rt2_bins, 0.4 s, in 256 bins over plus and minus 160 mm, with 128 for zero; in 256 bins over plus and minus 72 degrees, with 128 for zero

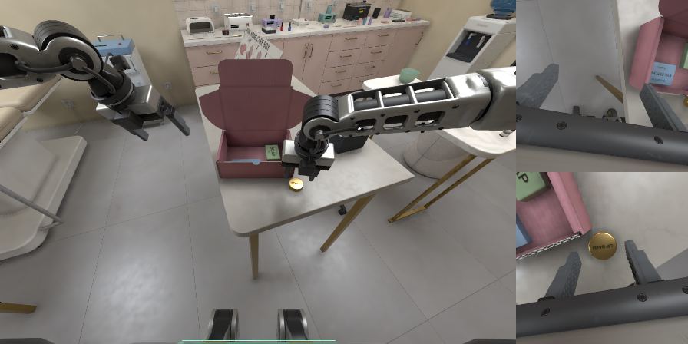R 439 -114 56, 20 -2 -98, -12 -99 0, 58. L 489 238 162, 34 -17 -93, -4 -99 16, 107. Base. Head 0 49. Camera 118 0 434, 66 0 -75, 0 -100 0

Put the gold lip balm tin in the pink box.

0 128 128 109 128 128 128 101 128 128 128 128 128 128 7 128 128 128 128 128
